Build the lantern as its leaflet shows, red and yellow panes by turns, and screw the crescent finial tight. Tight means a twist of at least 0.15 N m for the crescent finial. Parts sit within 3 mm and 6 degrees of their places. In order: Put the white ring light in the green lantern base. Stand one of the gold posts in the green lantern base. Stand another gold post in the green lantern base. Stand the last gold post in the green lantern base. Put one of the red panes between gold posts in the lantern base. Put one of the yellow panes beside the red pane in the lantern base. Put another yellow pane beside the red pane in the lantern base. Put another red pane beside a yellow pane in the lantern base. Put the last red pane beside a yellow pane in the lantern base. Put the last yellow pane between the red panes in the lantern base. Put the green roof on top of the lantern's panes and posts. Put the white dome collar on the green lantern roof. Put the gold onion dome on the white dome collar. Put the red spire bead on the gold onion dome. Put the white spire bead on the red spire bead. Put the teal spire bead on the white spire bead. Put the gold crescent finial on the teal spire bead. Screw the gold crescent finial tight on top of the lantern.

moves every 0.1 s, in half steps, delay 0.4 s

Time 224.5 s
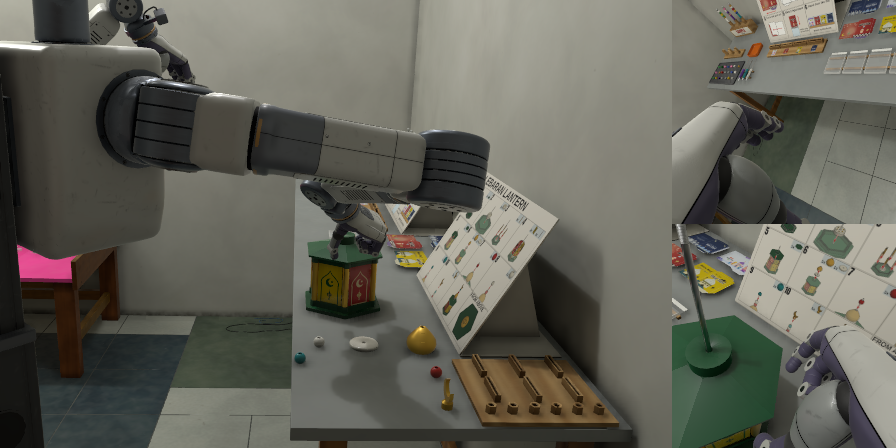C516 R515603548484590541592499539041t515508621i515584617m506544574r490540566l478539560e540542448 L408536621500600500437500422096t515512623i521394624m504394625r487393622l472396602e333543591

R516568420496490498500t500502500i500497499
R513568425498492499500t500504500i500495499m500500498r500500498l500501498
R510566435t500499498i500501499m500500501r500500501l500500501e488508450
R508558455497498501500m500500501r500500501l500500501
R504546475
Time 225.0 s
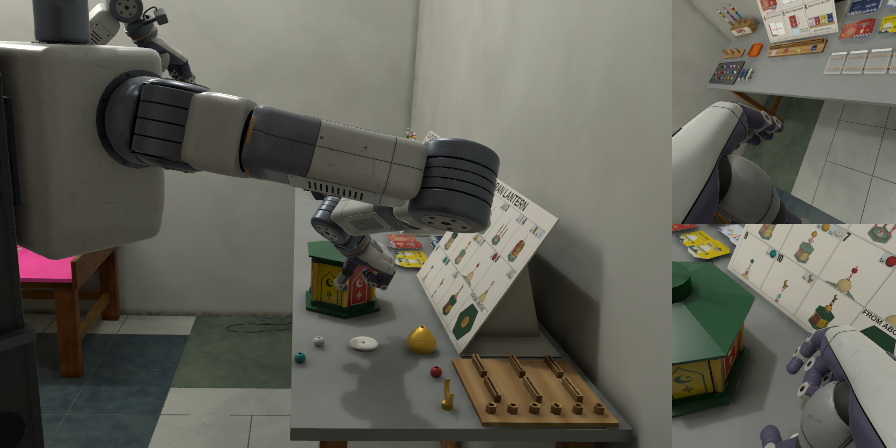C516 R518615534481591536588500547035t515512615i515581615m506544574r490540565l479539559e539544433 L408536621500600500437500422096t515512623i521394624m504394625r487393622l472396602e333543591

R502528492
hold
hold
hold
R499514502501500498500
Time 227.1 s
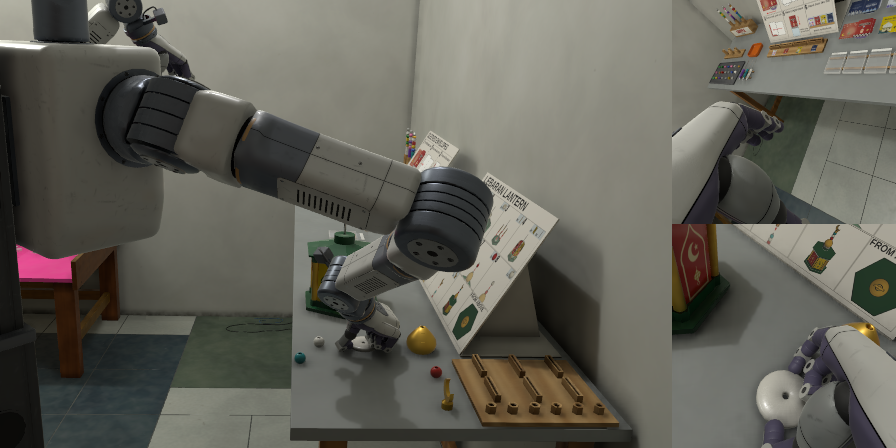C516 R520640520480592534586500551030t517515607i516578608m506544569r490541562l479540556e536552426 L408536620500600500437500422096t515512623i521394624m504394625r487393622l472396602e333543591

R502478501e504484497
R499466502t499505498i500496498m500500499l500500499
R497450505i501495498r500501499
R491434520t500506498i501494498m500500498r500501498
R485418537t500507498i501491498l500500499
R478408549t501508498m500500498r499501498l500501498e512468532
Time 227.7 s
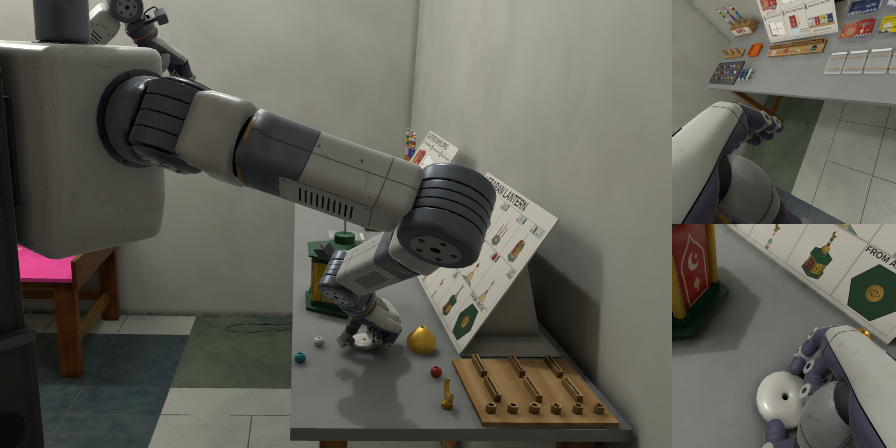C516 R521637520480592534586500551029t516516608i516577608m506544569r490541562l479540556e536551425 L408536621500600500437500422096t515512623i521394624m504394625r487393622l472396602e333543591

R475404555i501490498m500501498r499501498e514466542
R475402555e512468545
R475400555t500510497i502489496m500501498r500500498l500500499e509468550
R478404554e508464552
R479404559e507460558
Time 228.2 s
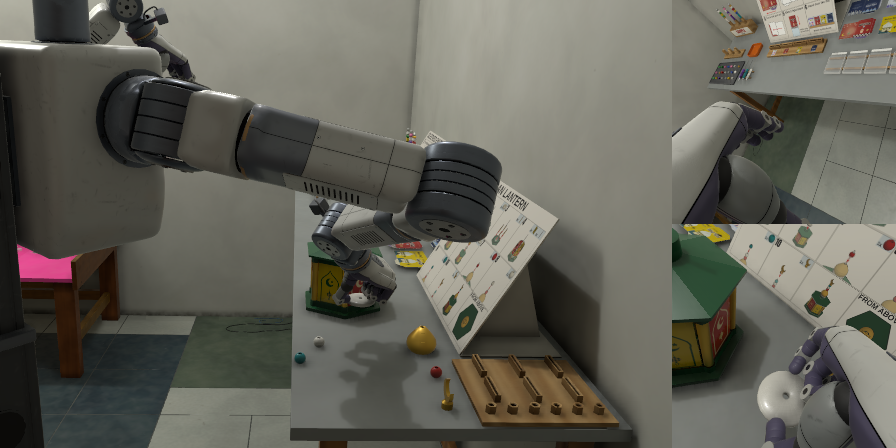C516 R517617528480592534586499551029t517517607i516578608m506544567r490542559l479541554e538544427 L408536621500600500437500422096t515512623i521394624m504394625r487393622l472396602e333543591

R484404564t499510497i502488496m500500498r500501498l500501499e505454562
R486404565
R488404564
R488406564
R491416563e491456559
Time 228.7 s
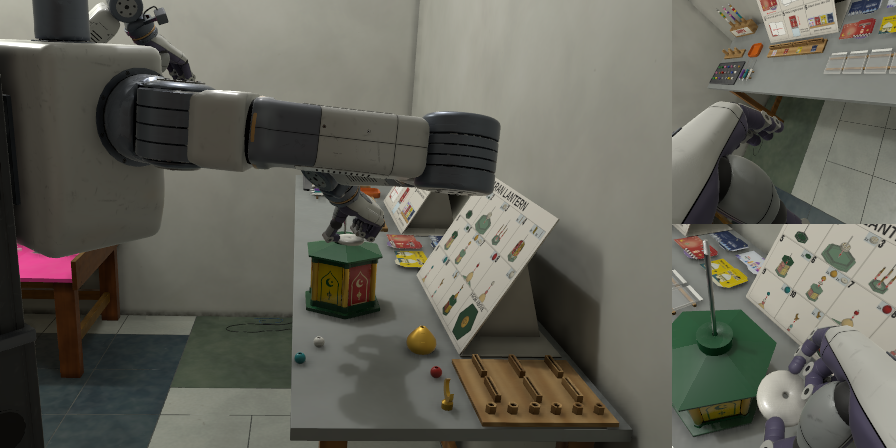C516 R511592542480592534586500551029t517517607i516578608m506545564r490542557l478541552e540535440 L408536621500600500437500422096t515512623i521394624m504394625r487393622l472396602e333543591

R494432562e488458557
R501462562
R508488561
R509510546
R507522524
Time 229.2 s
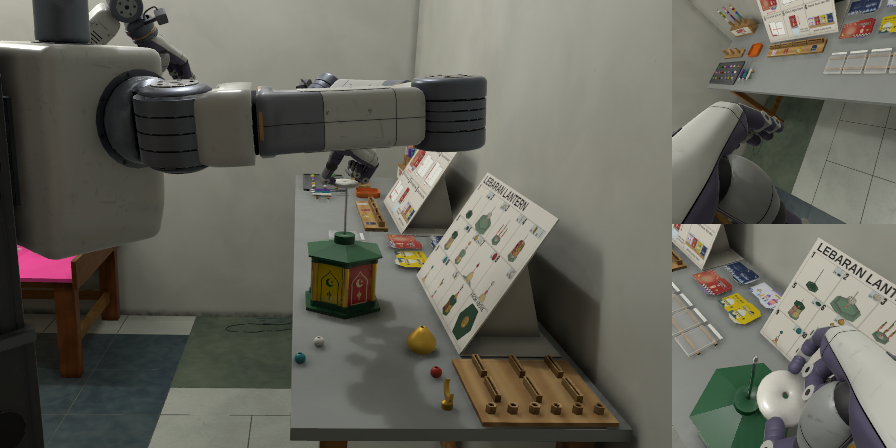C516 R509569559480592534586500551029t517517608i516578608m506545563r490543556l478542551e539524456 L408536621500600500437500422096t515512623i521394624m504394625r487393622l472396602e333543591

R504518509
R502508501
hold
hold
hold
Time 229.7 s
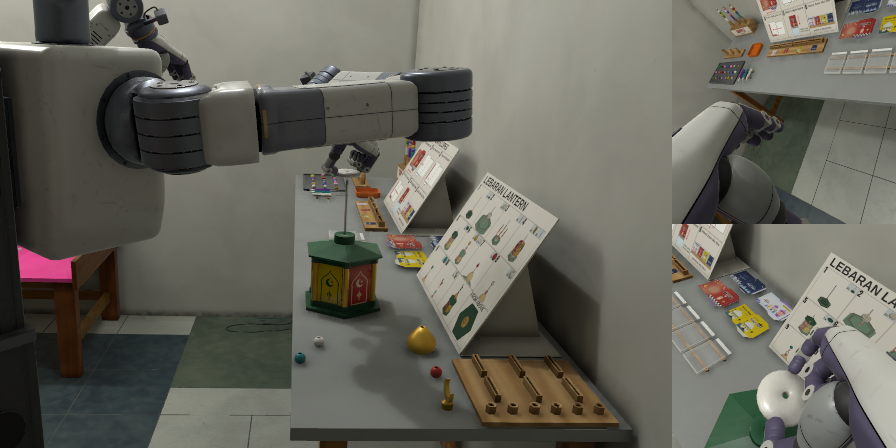C516 R510569570480592533586500551029t517517608i516578608m506545563r490543556l478542551e537522466 L408536621500600500437500422096t515512623i521394624m504394625r487393622l472396602e333544591

R500502500
R497504501498500499500
R497508501
R499510502498500499500
R500510500
R500508500
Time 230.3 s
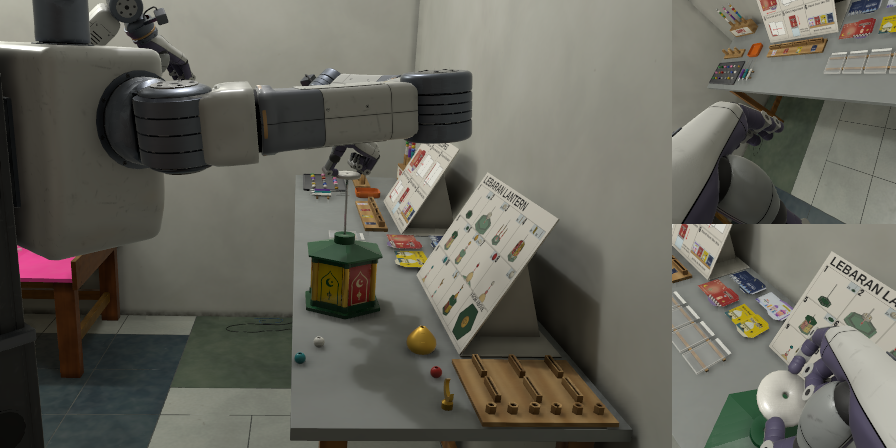C516 R510569570480592534586500551029t517517608i516578608m506545563r490543556l478542551e537523467 L408536621500600500437500422096t515512623i521394624m504394625r487393622l472396602e333544591

R500510500
R500510500
R500508500
hold
hold
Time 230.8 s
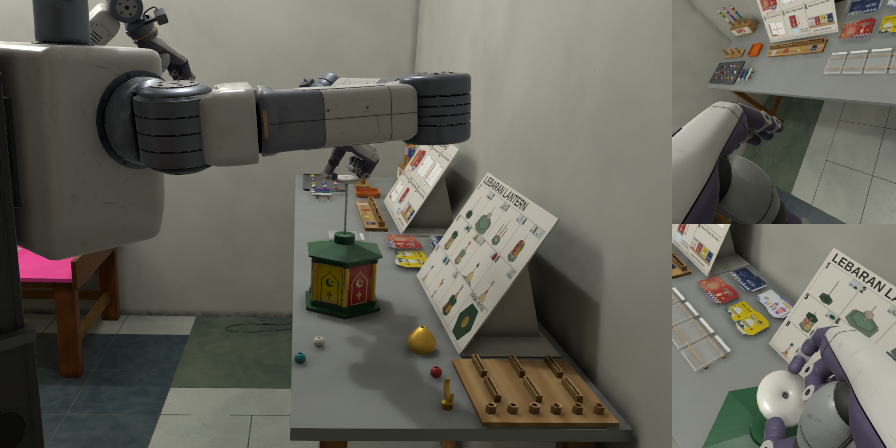C516 R510571570481593533586500551029t517517608i516578608m506545563r490543556l478542551e537524467 L408536621500600500437500422096t515512623i521394624m504394625r487393622l472396602e333544591

hold
R500520500
R500544500
R498572499e501528503
R500586500501500498500
R501588498
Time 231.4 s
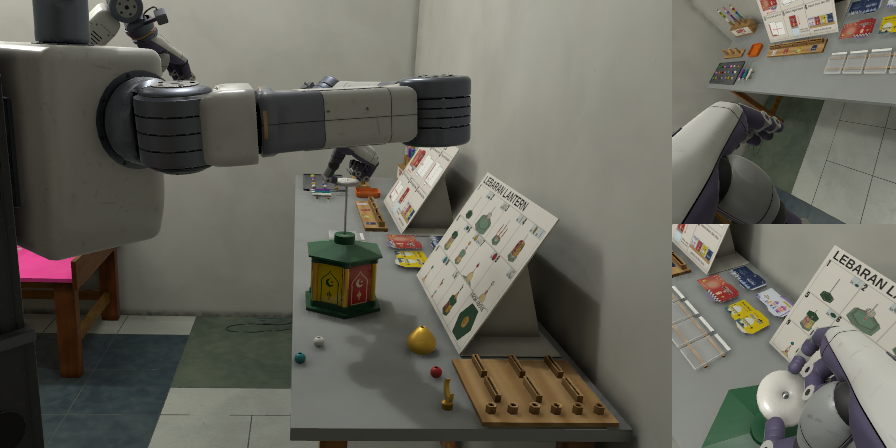C516 R510573570481593533586500551029t517517608i516578608m506545563r490543556l478542551e537525467 L408536621500600500437500422096t515512623i521394624m504394625r487393622l472396602e333544591

R499580497
R499560497
R498540499
R499522497e497504505
R499514497e498500504
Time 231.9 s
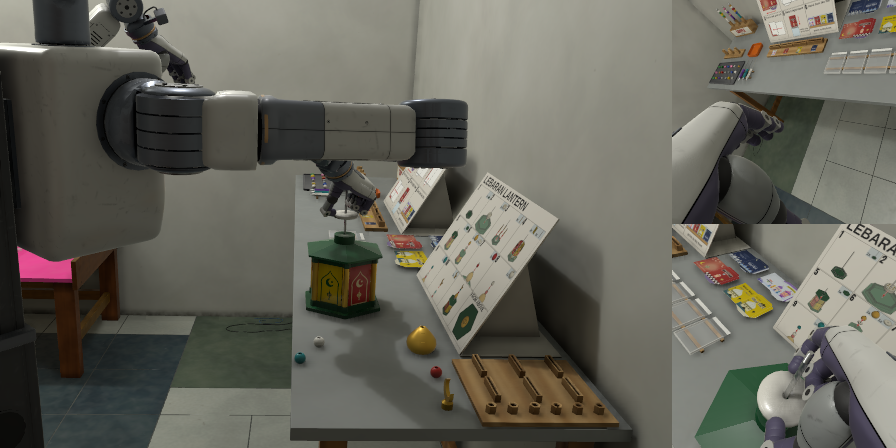C516 R510592570482593533586499551029t517517607i517578608m506545563r490543556l478542551e537533469 L408536621500600500437500422096t515512623i521394624m504394625r487393622l472396602e333544591

hold
hold
hold
R502500501500500500500
hold
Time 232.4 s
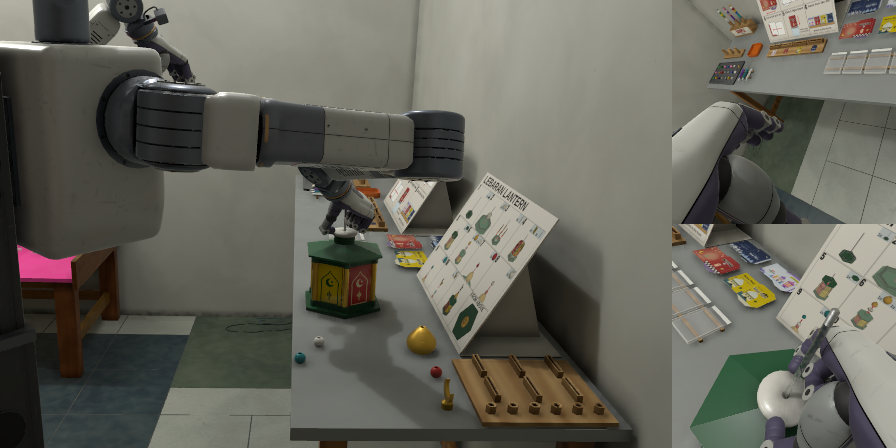C516 R510600570482592533586499551029t517518607i517578608m506545563r490543556l478542551e536538469 L408536621500600500437500422096t515512623i521394624m504394625r487393622l472396602e333543591

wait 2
Rt499508498i501490497
Rt499503499i500496499
Rt500499500i500501501
Rt500497502i500503505
Rt499495505i500503507
Rt499492510i500505510m500499504r500499504l501498502
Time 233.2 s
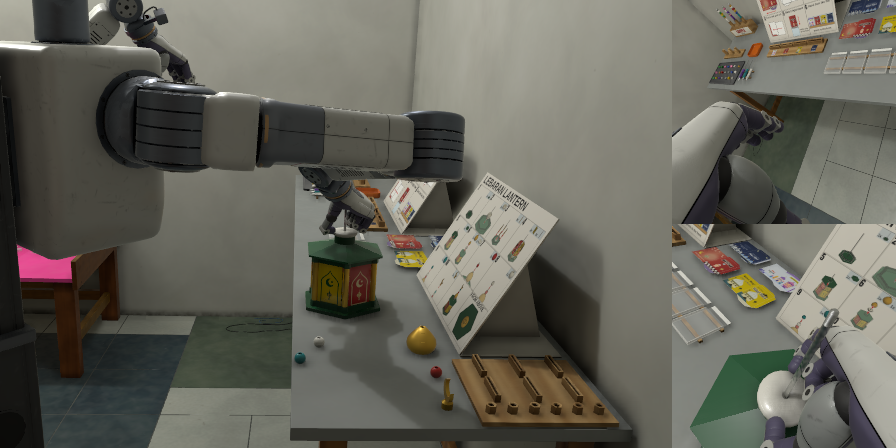C516 R510600570482592533586499551029t517517607i517578608m506545563r490543556l478542551e536538469 L408536621500600500437500422096t515512623i521394624m504394625r487393622l472396602e333543591

Ri499504505m500499506l500499503
Rt499496504m500500506r500498507l501498505
Rt499499501m500500506
Rm500500505r500501503
Rm500499504r500500502l500500502
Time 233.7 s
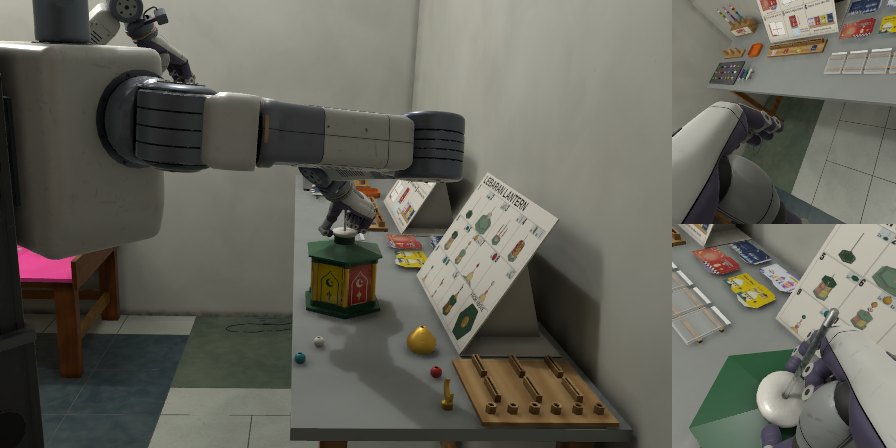C516 R510600570482592533586499551036t516512613i516582616m506545563r490543557l478542552e536538469 L408536621500600500437500422096t515512623i521394624m504394625r487393622l472396602e333543591

Rr500500502
Rm500500501r500499502l500500502
Rm500500501
hold
Rr500500501
R503500495
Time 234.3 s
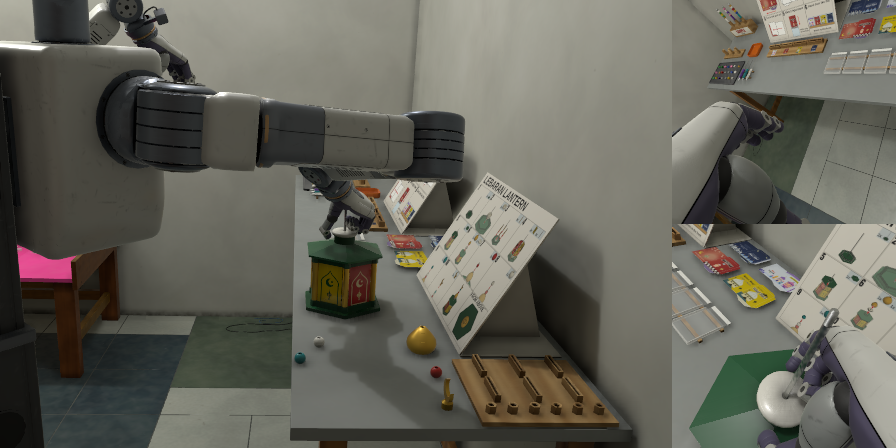C516 R510600570482592533586499551040t515508617i515585618m506543573r490541565l478540558e536538469 L408536621500600500437500422096t515512623i521394624m504394625r487393622l472396602e333543591

R510496481498500499500
R518492467
R523488462
R517488468
R509492484
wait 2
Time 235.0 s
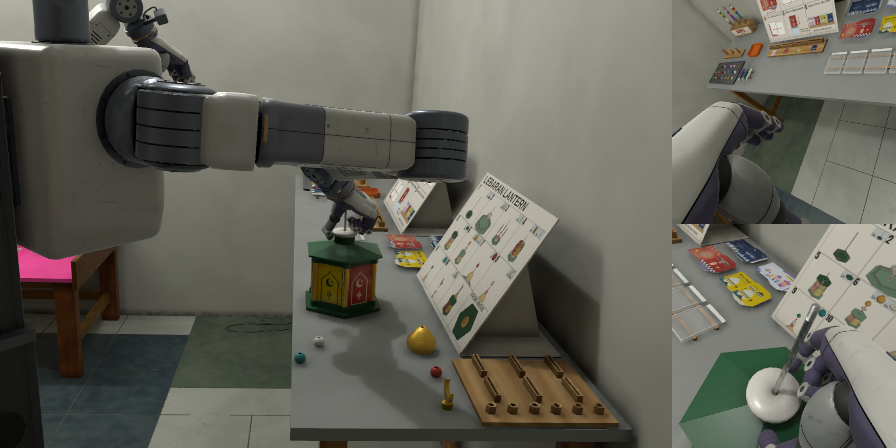C516 R512599567482593533586499551040t515508617i515585618m506543574r490541566l478540559e537537466 L408536621500600500437500422096t515512623i521394624m504394625r487393622l472396602e333543591

hold
hold
Rt500499501i499502502
Rt501493504i499508505
Rt499486506i500515506
